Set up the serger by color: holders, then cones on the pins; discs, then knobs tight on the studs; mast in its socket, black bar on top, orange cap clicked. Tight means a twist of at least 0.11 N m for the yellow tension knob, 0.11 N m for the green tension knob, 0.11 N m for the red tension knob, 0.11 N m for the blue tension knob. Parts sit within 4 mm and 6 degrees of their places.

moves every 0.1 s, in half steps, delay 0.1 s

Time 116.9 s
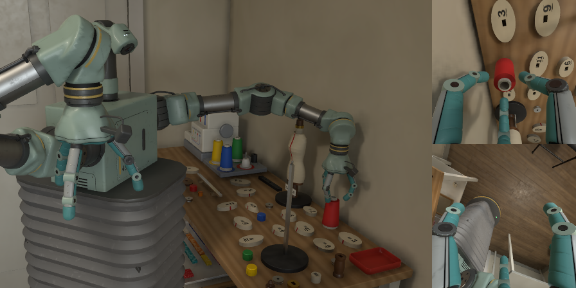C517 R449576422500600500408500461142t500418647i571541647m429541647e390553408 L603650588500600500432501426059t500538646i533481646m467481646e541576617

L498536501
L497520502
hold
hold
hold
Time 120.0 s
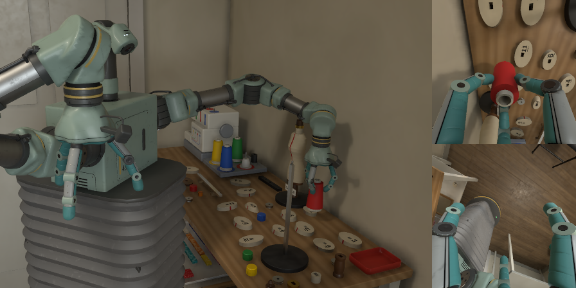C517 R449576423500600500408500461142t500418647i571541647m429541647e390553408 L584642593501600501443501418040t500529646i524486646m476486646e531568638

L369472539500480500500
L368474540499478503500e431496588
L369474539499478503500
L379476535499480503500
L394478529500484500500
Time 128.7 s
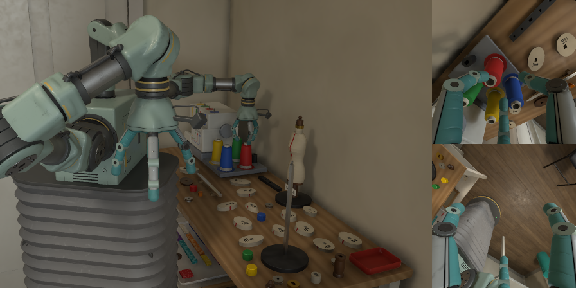C517 R474576440500600500420500440142t500418647i571541647m429541647e420553412 L537635700500600500520500402059t500537646i533481646m467481646e466577692

L467516352498504501500
L467520352498504501500
L467520352498506501500e510494494
L467520352e521488492
L467520352500506500500e532480488
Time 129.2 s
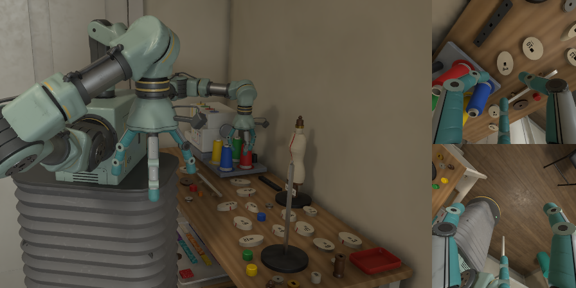C517 R474576440500600500420500440142t500418647i571541647m429541647e420553412 L532639672500600501516501401059t500537646i533481646m467481646e465578693

L465520353e544484483
L465520353500506500500e557480475
L465520353
L467520352497506499500
L467520352
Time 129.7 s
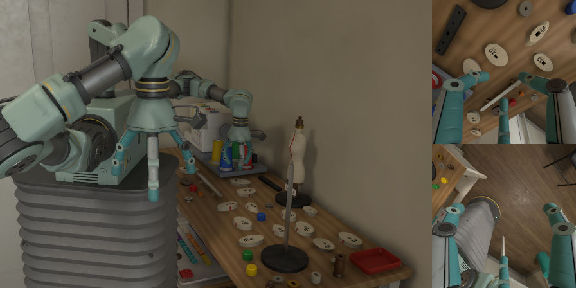C517 R474576440500600500420500440142t500418647i571541647m429541647e420553412 L526643643500600501513501401059t500537646i533481646m467481646e475574688

L467520352497504499500
L467520352498504501500
L468520354498504501500
L468520354498506501500
L468520354
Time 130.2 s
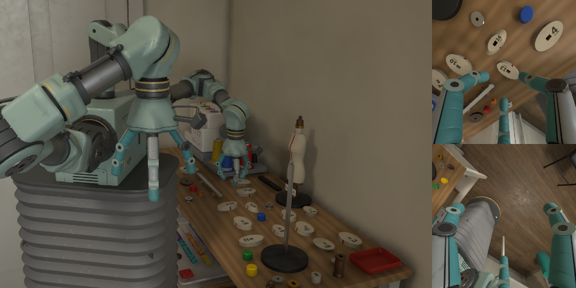C517 R474576440500600500420500440142t500418647i571541647m429541647e420553412 L520647615500600501510501401059t500537646i533481646m467481646e495572675

L465520353497506499500e612506379
L465522353
L468522354499504498500
L471522354500504500500
L475520354500506500500
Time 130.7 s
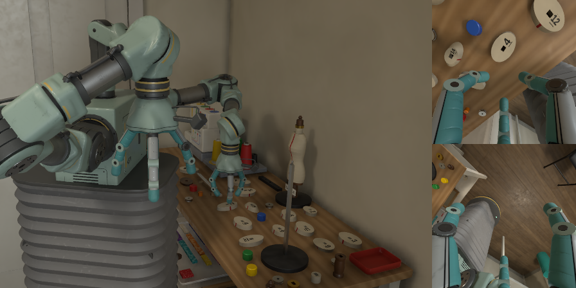C517 R474576440500600500420500440142t500418647i571541647m429541647e420553412 L514652586500600500507500400059t500537646i533481646m467481646e516574650

L483520351
L492520351498506501500
L506520351
L519520353497506499500
L534518358497506499500
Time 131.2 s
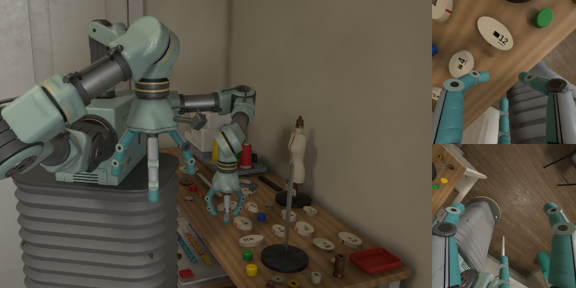C517 R474576440500600500420500440142t500418647i571541647m429541647e420553412 L513656557500600501503501400059t500537646i533481646m467481646e527579620

L548518362499506498500
L561516368499506498500
L573516372
L584514380497506499500
L593512386
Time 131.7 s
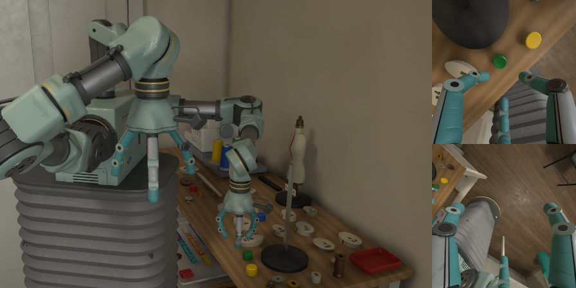C517 R474576440500600500420500440142t500418647i571541647m429541647e420552412 L524660531500600501499501400059t500537646i533481646m467481646e528582596

L600512391497506499500
L601510397
L593510409499504498500
L577506426499504498500
L551502453
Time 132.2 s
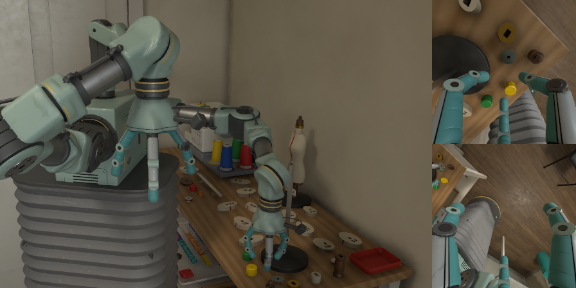C517 R474576440500600500420500440142t500418647i571541647m429541647e420552412 L543663510499600501496500400059t500537646i533481646m467481646e522586573

hold
hold
hold
hold
hold
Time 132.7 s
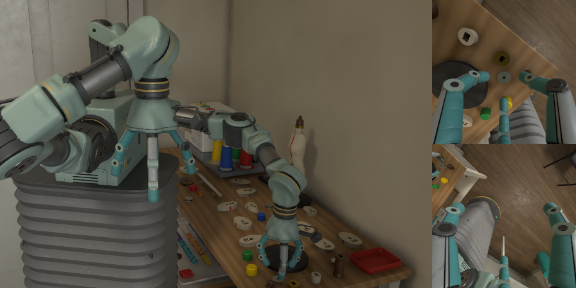C517 R474576440500600500420500440142t500418647i571541647m429541647e420552412 L548663505500600500495500400059t500537646i533481646m467481646e520588568

hold
hold
L498498504
L499498505
hold
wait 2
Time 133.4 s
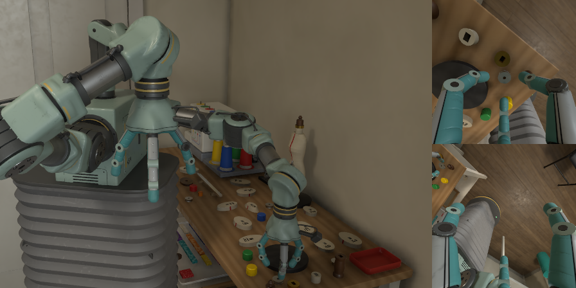C517 R474576440500600500420500440142t500418647i571541647m429541647e420552412 L548664506500600500495500400059t500537646i533481646m467481646e520588569

L496518505t500497500i497502500m503502500
L496536505t500496500i496502500m504502500
L494550506m504502500
L495546503t500496500i496502500m504502500
L497530502t500499500i499501500m501501500
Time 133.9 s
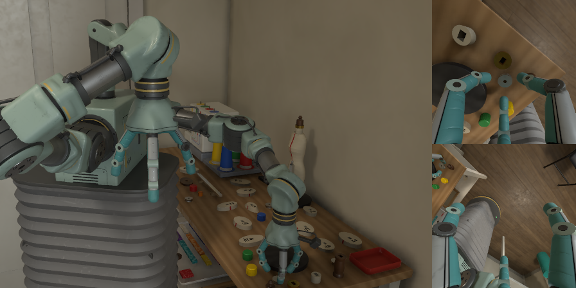C517 R474576440500600500420500440142t500418647i571541647m429541647e420552412 L547670506500600500495500400050t500533646i529483646m472483646e520592568

Lt500497499i496503499m504503499
Lt500498500i498501500m502501500
Li497502500m503502500
L498498504t500495499i494503498m506504498
Lt500500501i499500500m501500500
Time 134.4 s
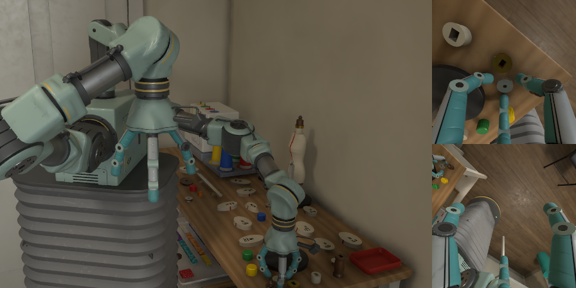C517 R474576440500600500420500440142t500418647i571541647m429541647e420552412 L547672506500600500495500400041t500529646i524486646m476486646e519593568

Li501499501m498499501
Lt500502501
Li502499501m498499501
hold
Lt500496500i497502500m503502500
Lt500495500i496502500m504502500
Lt500495500m504502500
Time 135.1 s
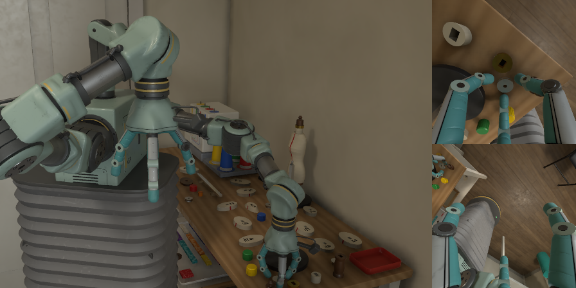C517 R474576440500600500420500440142t500418647i571541647m429541647e420552412 L547672506500600500495500400040t500528647i524486646m475486647e519593568

Lt500495500i496502500m504502500
Lt500495500i496502500m504502500
Lt500495500i496502500m504503500
Lt500495500i496502500m504503500
Lt500495500i496503500m504503500
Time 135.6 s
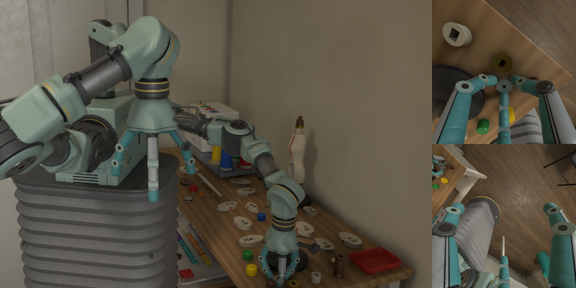C517 R474576440500600500420500440142t500418647i571541647m429541647e420552412 L547672506500600500495500400027t500521647i518489646m481489647e519593568

Lt500499499i499501499m502501499
Lt500496498i495503497m506504497
L498496504t500494497i493505496m509505496
L492472507500498500500i493504497m508505496
L483448515500496500500
L456434536499492498500
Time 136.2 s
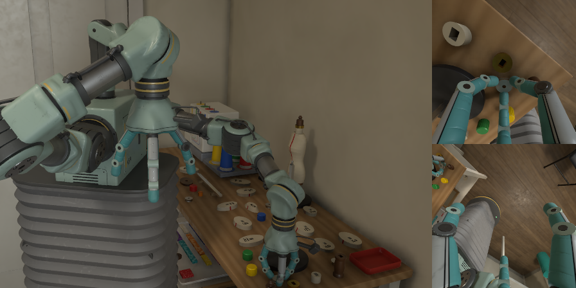C517 R474577440500600500420500440142t500418647i571541647m429541647e420552412 L547671506500600500495500400024t500520647i517490646m482489646e520591569

L428438559500490500500
L403452579500490500500
L393464590500490500500
L390474596500490500500
L392478600500490500500e518490596
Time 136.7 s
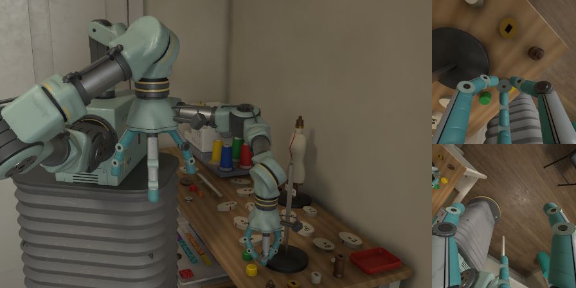C517 R474576440500600500420500440142t500418647i571541647m429541647e420552412 L533661518501600500501500400024t500520647i517490646m482490646e526582588

L407476609501488502500e513490599
L425472620501488502500
L457468631501486502500
L486466637501486502500
L520466635501486502500
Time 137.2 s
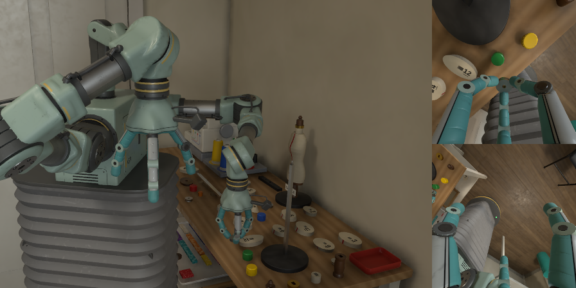C517 R474576440500600500420500440142t500418647i571541647m429541647e420552412 L518656539501600500510500400024t500520647i517490646m482490646e528579610

L546466631501488502500
L567466623501488502500
L579466616500490500500
L587466611500490500500
L590468607500490500500
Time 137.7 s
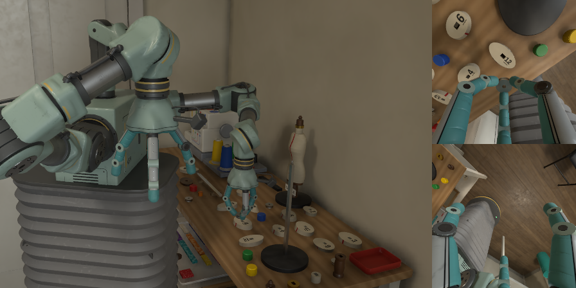C517 R474576440500600500420500440142t500418647i571541647m429541647e420553412 L528650564500600500518500402024t500520647i517490646m482490646e523573634

L582472593500492500500i493502498m507505497
L570476577500492500500
L544484550
L524490528
hold
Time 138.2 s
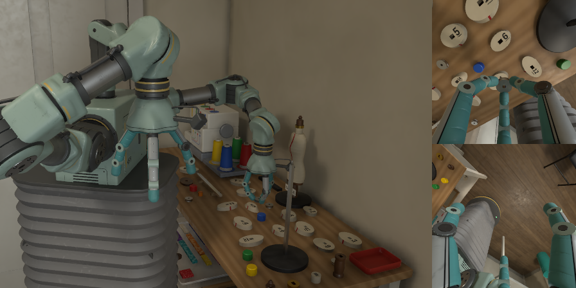C517 R474576440500600500420500440142t500418647i571541647m429541647e420553412 L542646579500600499523500403024t500519646i517490646m482490647e519570644

hold
hold
B500501501
B496508505
B489521512
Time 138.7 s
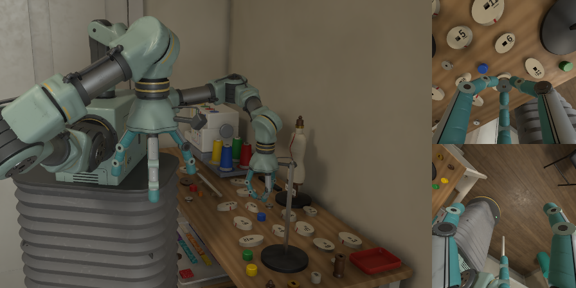C517 R474577440500600500421500439142t500418647i571541647m429541647e420553413 L542646580500600500523500403024t500519646i517490646m482490647e518570645

B481536521
B475547528
B472552531
B472551530
B476544526
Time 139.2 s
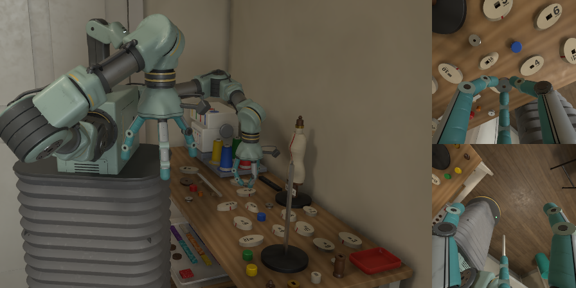C517 R474575471500600499426500432142t500418647i571541647m429541647e424552436 L530646616500600499532499405024t500519646i517490646m482490647e500570677

B483531519
B491516510
B495510507
B494518511
B488534520
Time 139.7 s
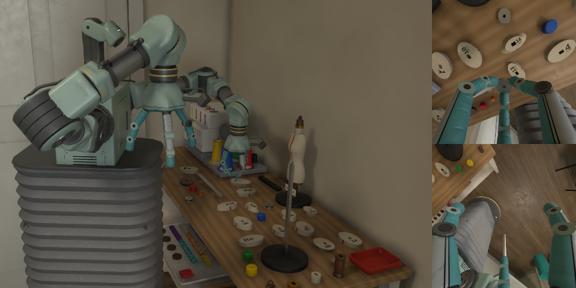C517 R476578481500600501429501429142t500418647i571541647m429541647e425553448 L524646629500600501536501407024t500519646i517490646m482490647e491570691

Li494504497 B483548528
B479556532
B479556532
B481549528
B486536522
